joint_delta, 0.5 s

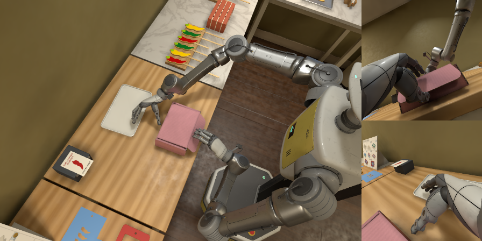R joints 72 33 -104 67 6 8 137, 734 38 58, -20 64 -74, 95 31 0, 104, tips 9 -11 133, 25 112 135, 7 112 136, -11 113 131. L joints 31 29 -97 104 -73 -91 117, 464 1 64, 86 -23 -45, -47 -3 -88, 56, tips 13 -14 134, 25 -86 135, 6 -86 135, -12 -86 131. Torso joints 740. Base. Camera 469 557 1145, 9 -48 -87, -92 -37 11

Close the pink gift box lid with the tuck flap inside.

Rt500500500i500500500m500500500r500500500 L522509519497524522509499t500499500i500500500r500500500 B500500500
